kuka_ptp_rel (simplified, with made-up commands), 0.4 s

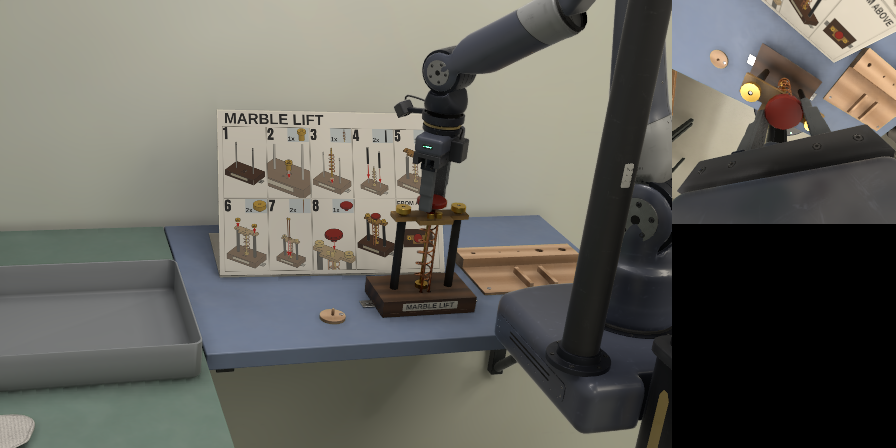R joints -37 21 104 0 55 -10, 348 219 195, 0 0 -100, 73 -69 0, 50. Torso joints 532. Base. Camera -1137 889 805, 87 -30 -38, -29 -95 9

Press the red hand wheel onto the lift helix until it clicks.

PTP_REL {A1 -0.03, A2 -0.70, A3 -0.23, A4 -0.01, A5 0.91, A6 0.04}
GRIP(40.4)
